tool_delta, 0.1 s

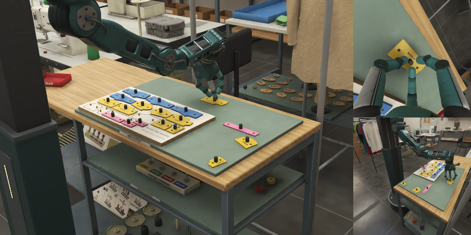R 107 678 1663, 26 95 18, 88 -16 -44, 22, tips 0 -19 152, 17 10 152, -17 10 152. Base. Camera 725, -2 42 91, 100 5 0

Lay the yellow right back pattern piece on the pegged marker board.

R497499510500501500492t500505500i497498500m503498500 B500500500
